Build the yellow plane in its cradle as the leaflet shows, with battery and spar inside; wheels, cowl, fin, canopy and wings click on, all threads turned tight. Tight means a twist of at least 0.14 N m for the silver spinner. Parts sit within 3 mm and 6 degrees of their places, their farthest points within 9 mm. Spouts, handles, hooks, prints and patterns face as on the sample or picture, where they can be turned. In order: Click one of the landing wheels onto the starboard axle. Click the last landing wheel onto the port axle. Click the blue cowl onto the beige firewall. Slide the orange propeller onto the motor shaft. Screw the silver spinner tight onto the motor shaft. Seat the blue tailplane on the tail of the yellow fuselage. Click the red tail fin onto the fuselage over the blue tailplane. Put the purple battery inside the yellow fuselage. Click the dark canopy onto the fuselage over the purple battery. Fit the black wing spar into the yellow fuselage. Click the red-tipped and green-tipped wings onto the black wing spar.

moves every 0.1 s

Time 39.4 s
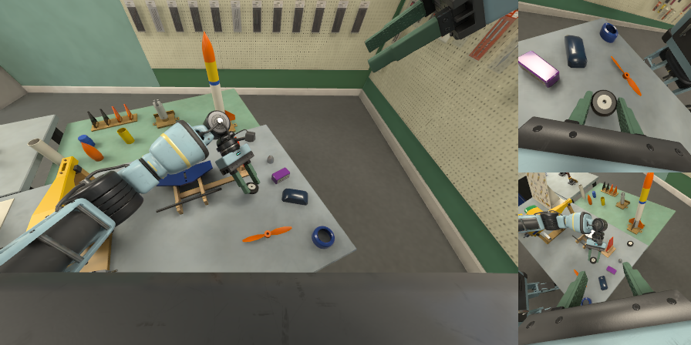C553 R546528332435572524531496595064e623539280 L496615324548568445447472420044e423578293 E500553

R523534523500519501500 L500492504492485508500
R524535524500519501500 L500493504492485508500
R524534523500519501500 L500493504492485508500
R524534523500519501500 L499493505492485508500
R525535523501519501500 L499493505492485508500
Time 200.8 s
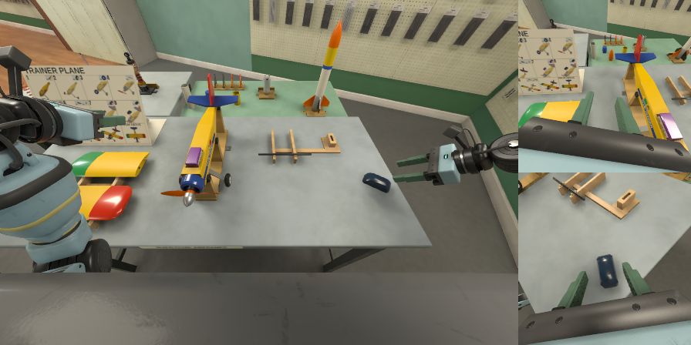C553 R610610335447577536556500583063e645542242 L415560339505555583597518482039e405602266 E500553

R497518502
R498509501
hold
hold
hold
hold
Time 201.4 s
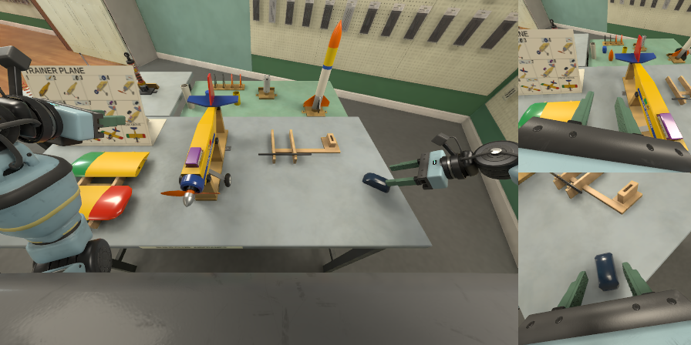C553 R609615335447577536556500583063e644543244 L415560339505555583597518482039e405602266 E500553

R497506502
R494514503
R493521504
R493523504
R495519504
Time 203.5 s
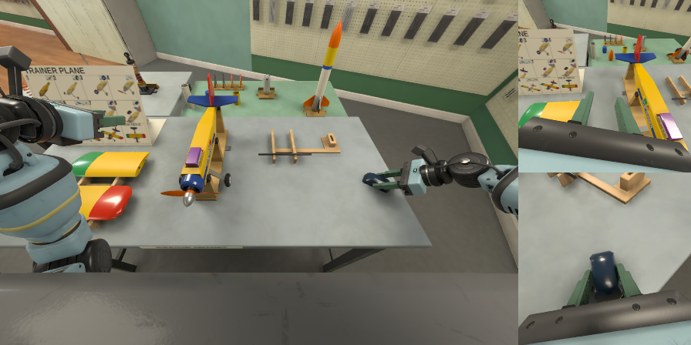C553 R605627337447577536556500583043e642547250 L415560339505555583597518482039e405602266 E500553

R497485501
R489477503500502500500e502489497
R479474505500504501500e501487500
R469471508500508500500
R462472509499512500500
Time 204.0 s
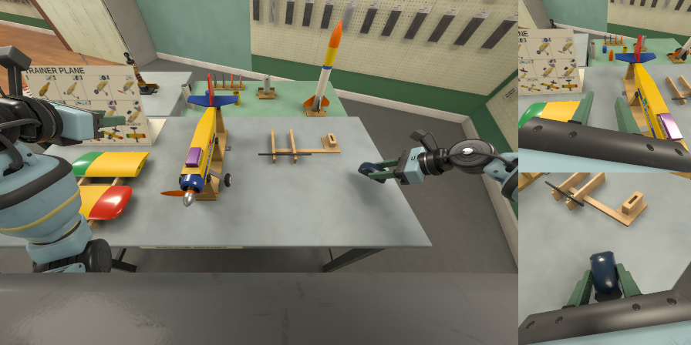C553 R594613340450577541563500578043e643542249 L415560339505555583597518482039e405602266 E500553

R462475510500513500500
R466480509500513501500
R469483508500514501500
R469483508500514500500
R469483509500514500500e491498518
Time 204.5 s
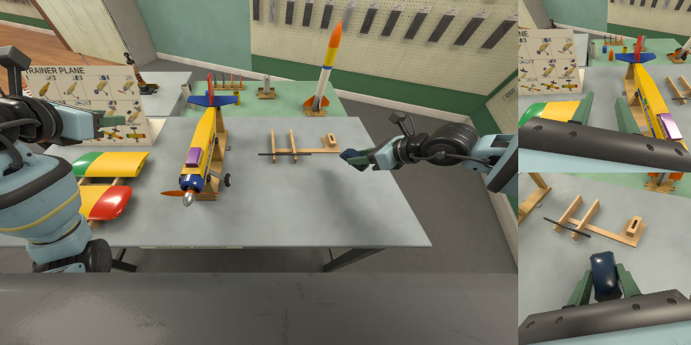C553 R575602345462576552580500560043e640535256 L415560339505555583597518482039e405602266 E500553

R466482510500515500500e491506519
R462481510500517500500e485507527
R457478511500519501500e477500536
R455479511500519501500e470494541
R455479511500519501500e465492542
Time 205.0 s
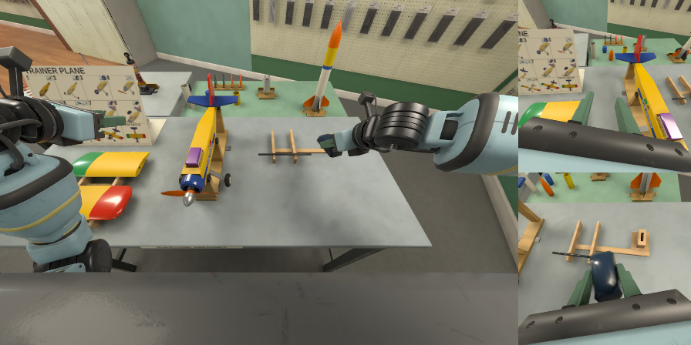C553 R555593350478577560594500534043e629536273 L415560339505555583597518482039e405602266 E500553

R454478511500519501500e458490543
R455480510500519500500e453490541
R455480510500518500500e446487538
R455481509500518500500
R454480509500519500500
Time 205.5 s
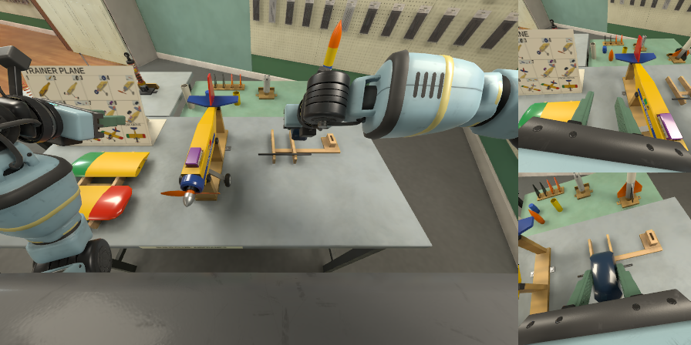C553 R530581355501577564600500499043e602529294 L415560339505555583597518482039e405602266 E500553

R454481509500518500500
R454481509500518501500
R454482508500517501500e434484510
R454482508499515500500e432483504
R455481508500512500500
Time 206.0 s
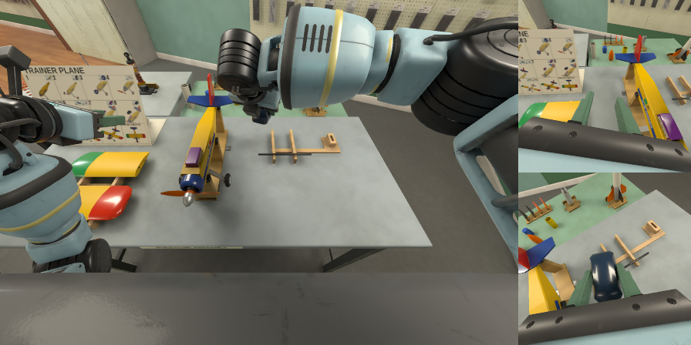C553 R502570361523577560593500464043e566523302 L415559339505555583597518482039e405601266 E500553

R459484507500508500500
R468487506
R477492505
R486495503
R494498501500500500500
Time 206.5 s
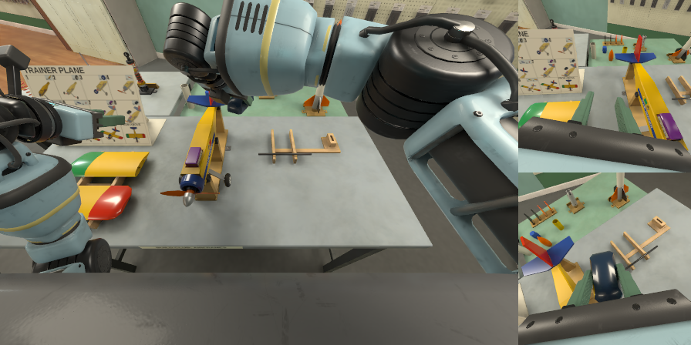C553 R488564363526577559591500459043e545522300 L415559339505555583597518482039e405601266 E500553

hold
hold
B500499501
B498496508
B493490521
R501499499 B488483537
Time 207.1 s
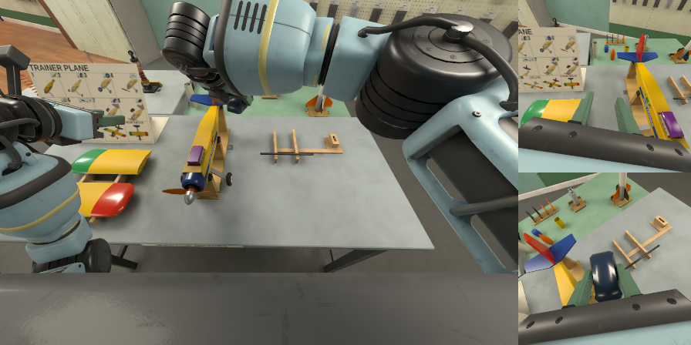C553 R489565363527577558591499459043e545522299 L415560339505555583597518482039e405601266 E500553

B485476550
B482471561
B481468567
B481468568
B482469565
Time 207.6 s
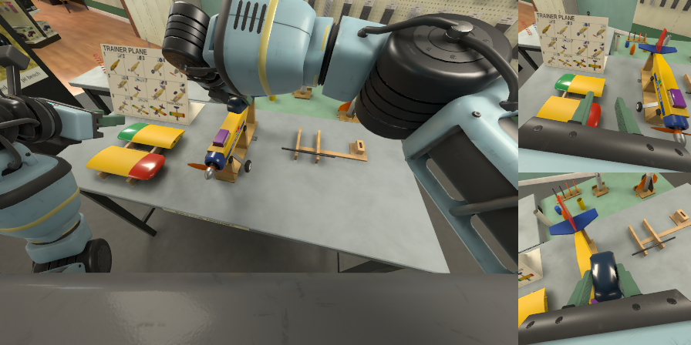C553 R489564363527577559591499459043e545522300 L415559339505555583597518482039e405601266 E500553

B483472559
B486477549
B490484535
B494491519
hold
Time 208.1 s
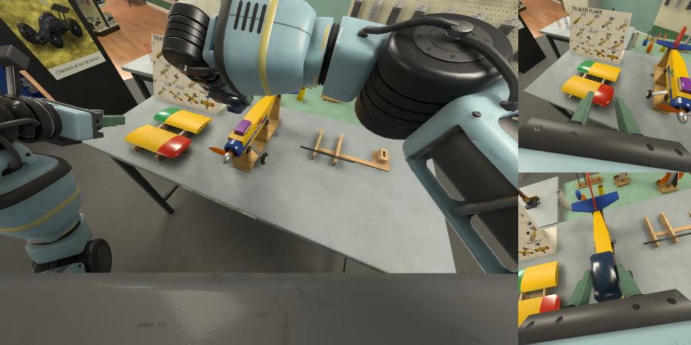C553 R488564363526577559591500459043e544522300 L415559339505555583597518482039e404601267 E500553

hold
hold
hold
hold
R500507500
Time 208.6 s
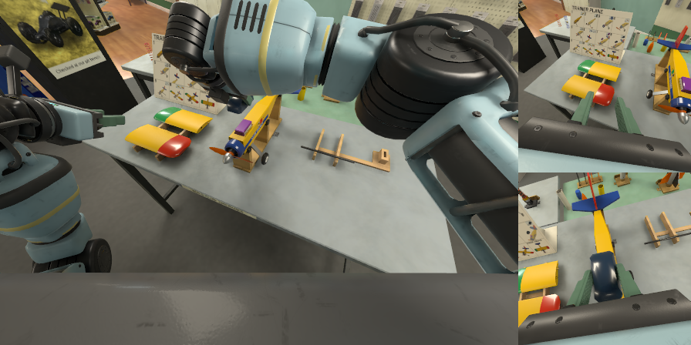C553 R489564363526577559591500459043e545522300 L415559339505555583597518482039e405601266 E500553

R500516500
R500524501
R501528501
R501526500
R500519500
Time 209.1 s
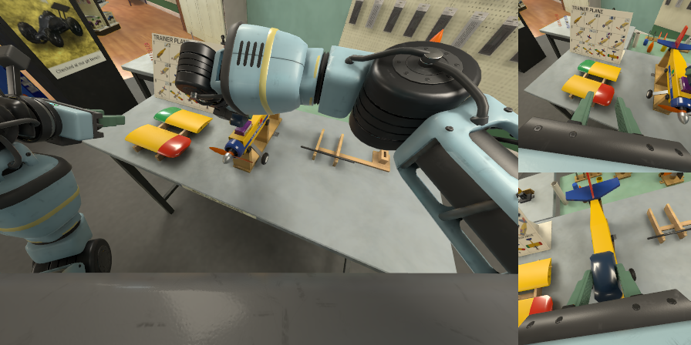C553 R489576364526577559591500459043e545528301 L415559339505555583597518482039e405601266 E500553

R500510500
hold
hold
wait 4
R501504500501500500500
R501508499501499499500
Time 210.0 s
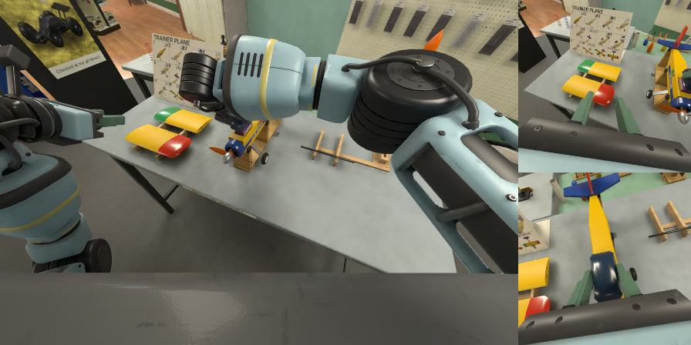C553 R489580364526576559591500459043e545530301 L415559339505555583597518482039e405601266 E500553

R501510499
R500510500
R500510500
R500509500
R500510498499500500500
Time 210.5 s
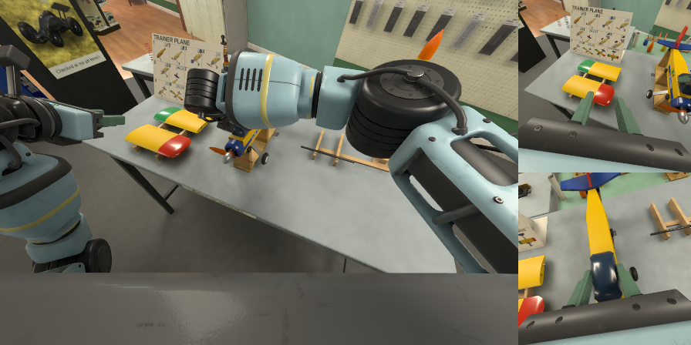C553 R489584363526576559592499460043e546532302 L415559339505555583597518482039e405601266 E500553

R500511496498500500500
R500515494496500500500
R499519493495500500500
R499520493
R499519494
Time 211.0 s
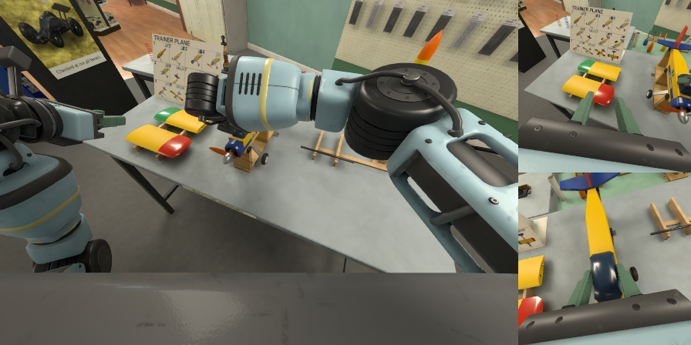C553 R489586363527575560592499460043e545533302 L415560339505555583597518482039e405602266 E500553

R500513496496500500500
R500507498497500500500
R500502500498500500500
R500497501500500500500
R500496501
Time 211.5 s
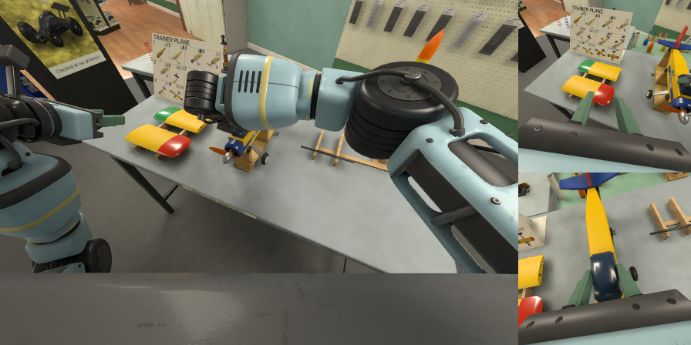C553 R489585363527576559592499460043e545533301 L415559339505555583597518482039e405601266 E500553

hold
hold
hold
hold
R500500500
R500502500
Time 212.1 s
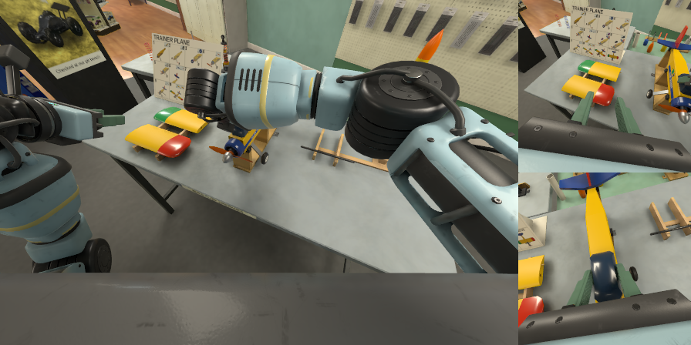C553 R489585363527576559592499460043e545532301 L415559339505555583597518482039e405601266 E500553

hold
R500500499500500500516
hold
hold
R500501500
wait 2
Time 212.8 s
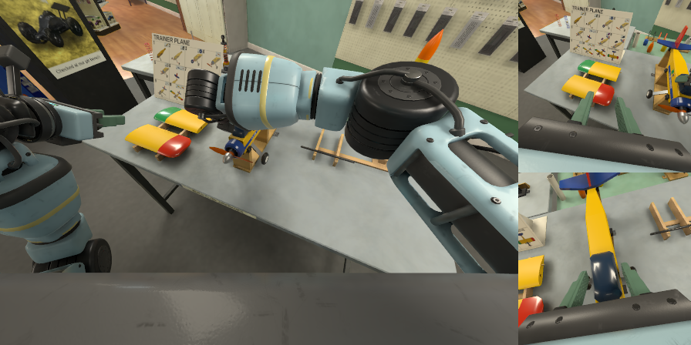C553 R489585363527576559592499460059e545533302 L415559339505555583597518482039e405601266 E500553

R500500499
R498495496
R496489492
R496482488
R498477488500499500471
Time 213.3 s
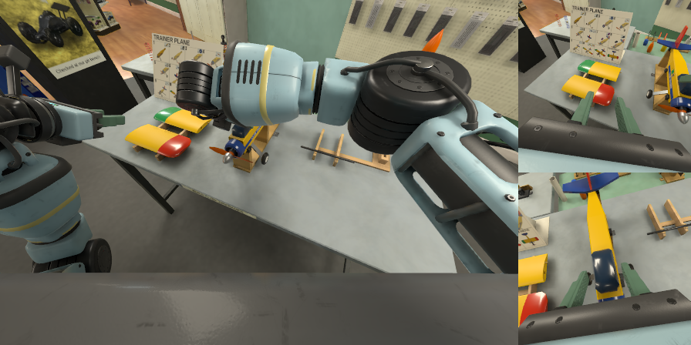C553 R488579359527576559592499460059e546530301 L415559339505555583597518482039e405601266 E500553

R509476491501497500500
R522479495501494500500
R534486501500490501500
R541493504501486501500
R542500506501483500500e562496497
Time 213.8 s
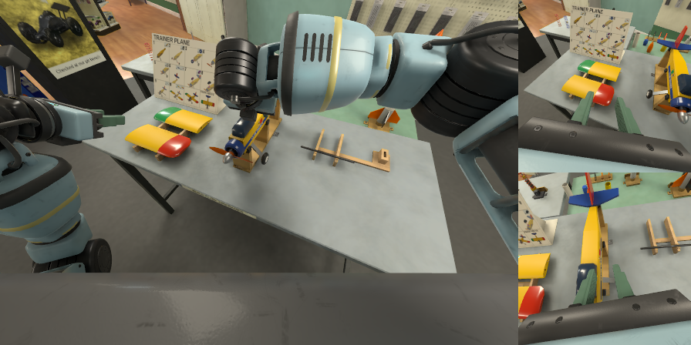C553 R504571358514575564598500478030e566523302 L415559339505555583597518482039e405601266 E500553

R541503506501482500500e562498492
R540505506501482501500
R540507506501482501500
R540509506501482500500
R540509505501482500500e550508478
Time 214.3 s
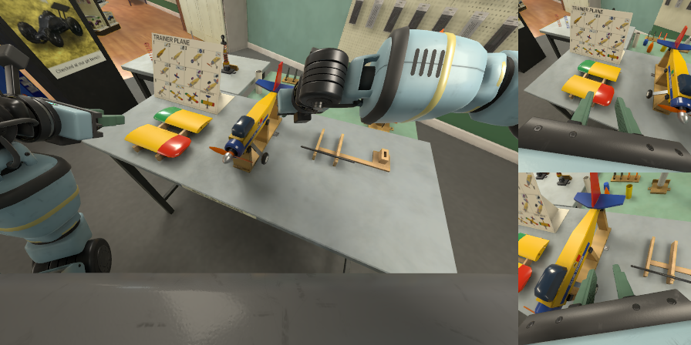C553 R526575361490574566599501513030e599526295 L415559339505555583597518482039e405601266 E500553

R539509504501482500500e545508476
R539509504502482500500e542510474
R540512503501482500500e538511473
R540512502501482501500e534508472
R540511501501482501500e531510472
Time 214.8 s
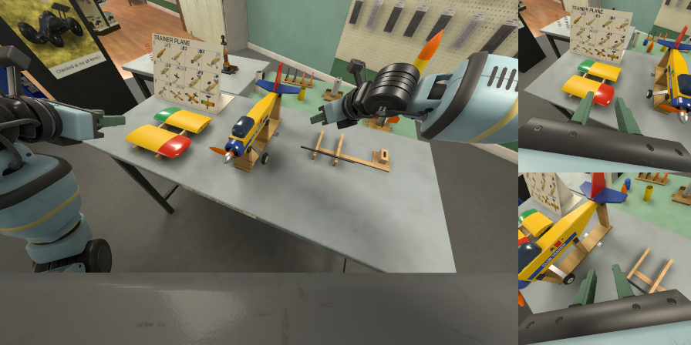C553 R548581363467572561589502546030e622531280 L415559339505555583597518482039e405601266 E500553

R539511500501482500500e525511475
R537512500501482500500e519511479
R536510500502483500500
R537515497501482500500e513522484
R538515496501481500500e511524485
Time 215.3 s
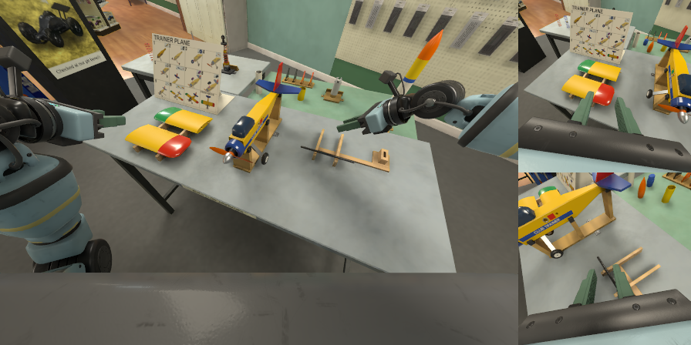C553 R569588363448571548569502572030e632539269 L415560339505555583597518482039e405601266 E500553

R538518493501481500500
R536518491501481500500
R531523490501483501500
R524529489501486501500
R513534492501490500500
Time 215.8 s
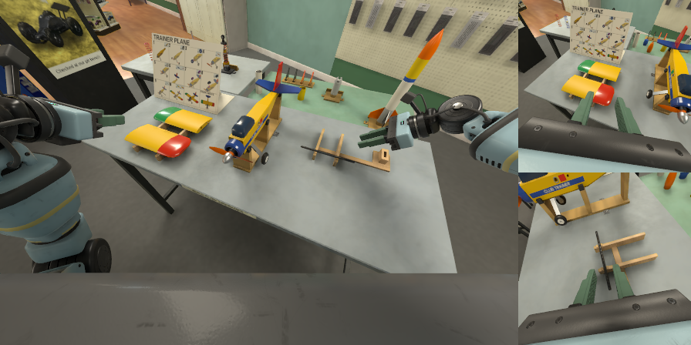C553 R585600358435569532545501589030e634548265 L415559339505555583597518482039e405601266 E500553

R502536496501494499500
R496529500501497499500
R495520502500499500500
R497511501
hold
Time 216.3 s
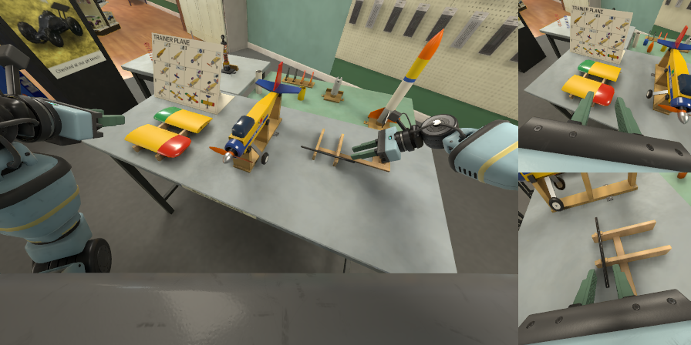C553 R584612357434569529541500591030e632555267 L415559339505555583597518482039e405601266 E500553

hold
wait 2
R496506501
R493512501
R491518502
R492521502
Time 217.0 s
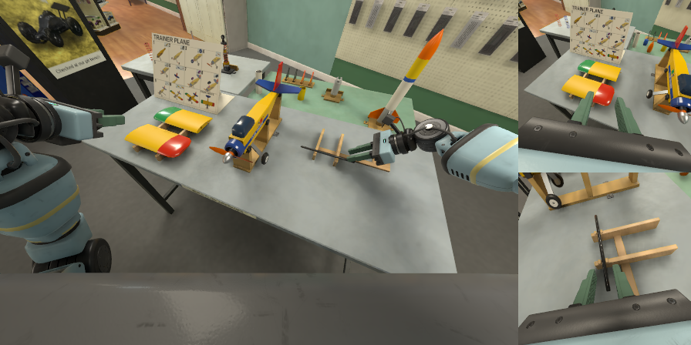C553 R582617358434569529541500591030e630557268 L415559339505555583597518482039e405601266 E500553

R493518502
R496512502
R498507501
hold
hold
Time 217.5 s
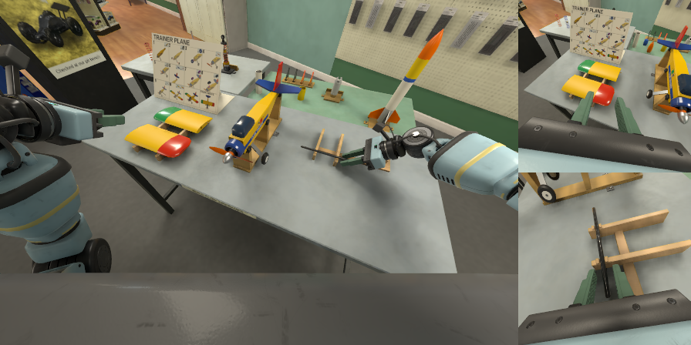C553 R579623359434569529541500591030e628560270 L415559339505555583597518482039e405601266 E500553

R500500500500500500470
hold
hold
hold
hold
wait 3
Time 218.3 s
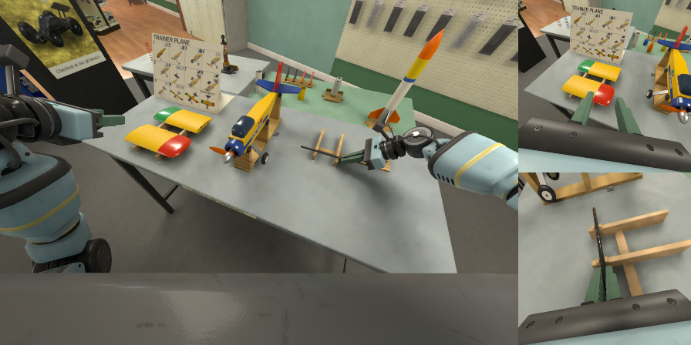C553 R579623359434569529541500591007e628560270 L415559339505555583597518482039e405601266 E500553

R500493500
R500486500
R496477499e505485498
R490471497
R481467495
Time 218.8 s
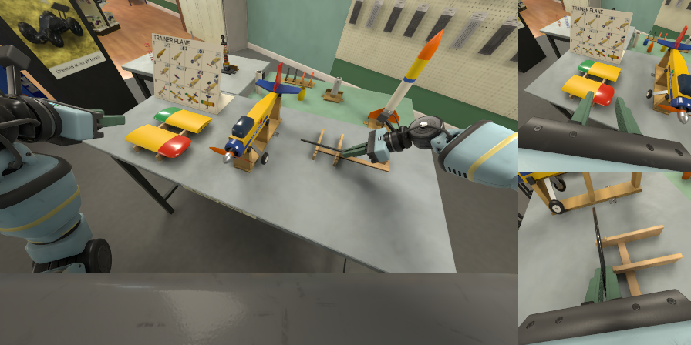C553 R576612358434569530541500591007e630555269 L415559339505555583597518482039e405601266 E500553

R471468492
R464470491
R460474492
R457478494
R456482496
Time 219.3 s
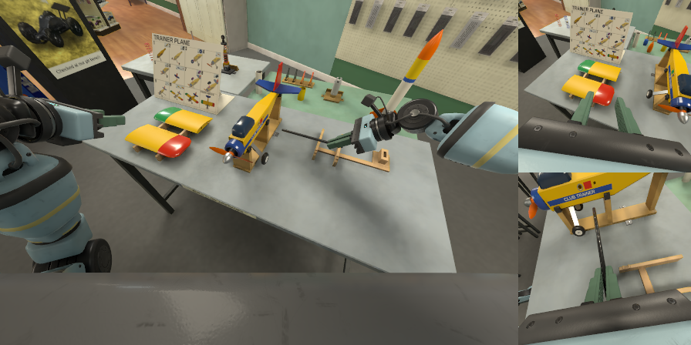C553 R555598354434569529541500591007e630548271 L415559339505555583597518482039e405601266 E500553

R460487500e488490516
R466491503
R475496504
R483499503
R492499502
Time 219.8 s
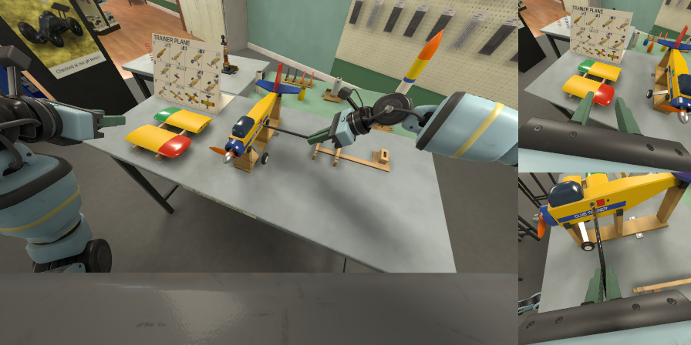C553 R541594355434569529541500591007e624545278 L415560339505555583597518482039e405601266 E500553

hold
hold
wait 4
R496501501
R493501502
R495501502
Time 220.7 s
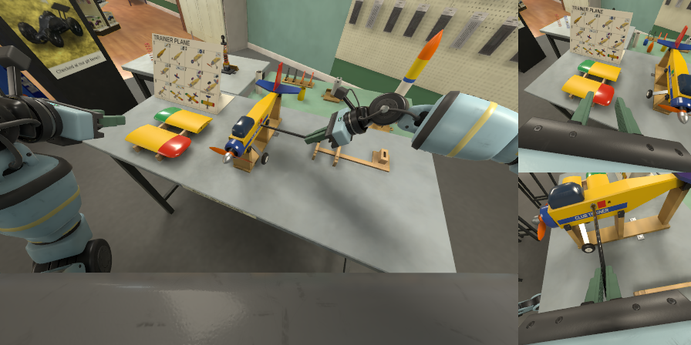C553 R539595356434569529541501591007e623545279 L415560339505555583597518482039e405601266 E500553

hold
R500500500
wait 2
R494500503
R487500506500499500500
R481500508
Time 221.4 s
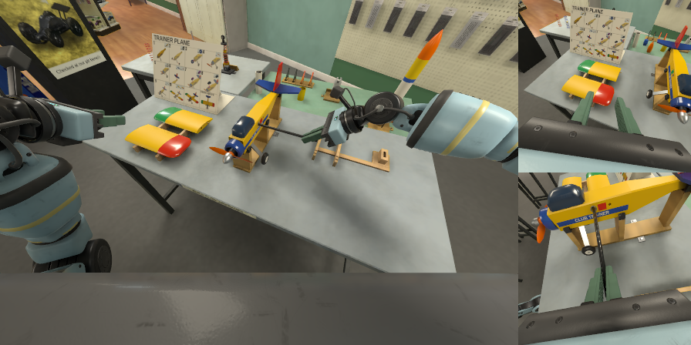C553 R536595357434569529540500591007e621545282 L415559339505555583597518482039e405601266 E500553

R479500509
R478500509
R477500509
R478500510
R478500510
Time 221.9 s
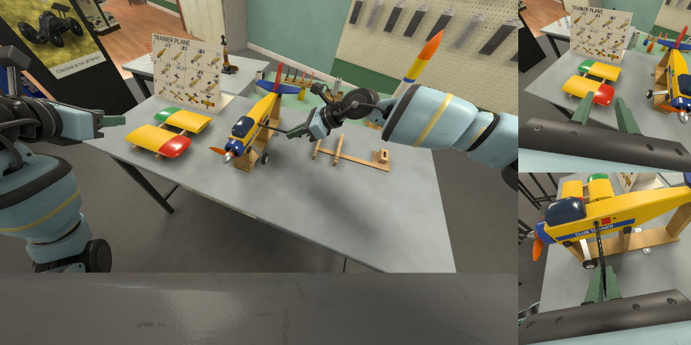C553 R524595362434570529540500591007e611546289 L415560339505555583597518482039e405601266 E500553

R478499509
R479500509e481496512
R478500510
R479500510
R481500508
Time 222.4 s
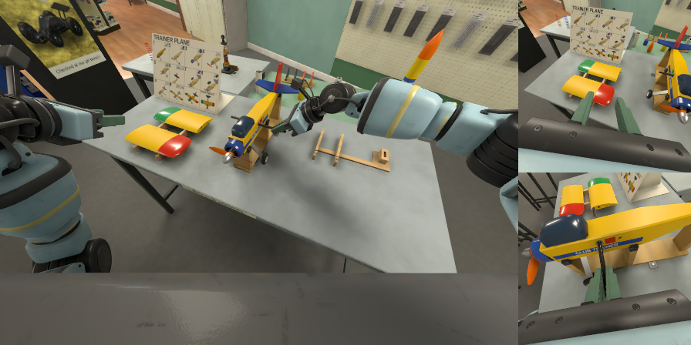C553 R512594368434570529540500592007e600545296 L415559339505555583597518482039e405601266 E500553

R485500506
R492500503
R498500501
hold
hold
R500500500
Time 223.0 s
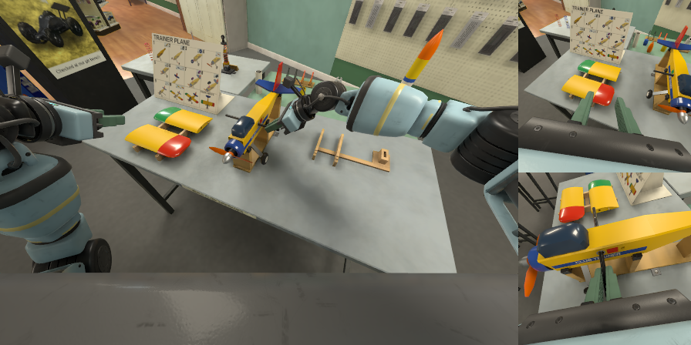C553 R508594369434570529540500592007e596545297 L415559339505555583597518482039e405601266 E500553

hold
hold
R500500500500500500522
hold
hold
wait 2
